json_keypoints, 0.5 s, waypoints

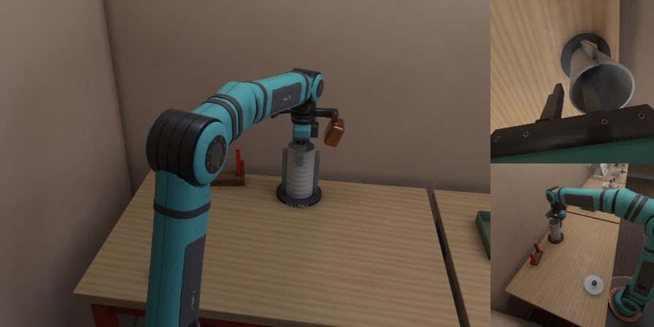R 740 -113 152, -1 0 -100, 98 18 -1, 30. Camera -493 -373 883, 81 28 -51, 32 -95 -1
{"arm": {"points": [740.2, -113.4, 272.2, 715.1, -118.0, 152.3, 763.9, -109.0, 152.0]}}

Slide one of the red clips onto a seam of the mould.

{"arm": {"points": [740.8, -112.9, 298.0, 709.0, -118.6, 178.2, 770.8, -107.2, 177.8]}}
